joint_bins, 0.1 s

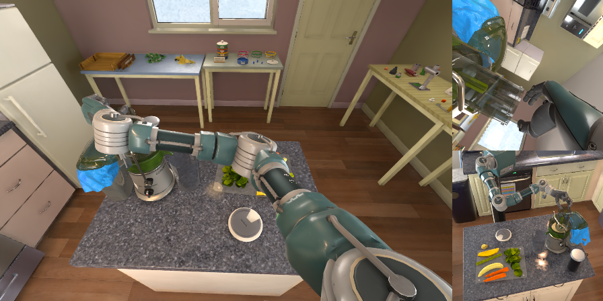R joints 69 18 -67 93 -1 -65 -16, 720 27 418, 85 -48 -21, 49 87 0, 39, tips 15 20 125, 24 74 125, 6 74 125, -10 40 66, -22 39 60. Torso joints 914. Base. Head -28 45. Camera 127 -41 724, 62 -33 -71, -47 -88 0

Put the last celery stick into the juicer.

131 130 132 132 135 121 126 105 128 128 128 128 128 128 128 128 128 128 128 128 128 128 128 128 128 128 128 128 128
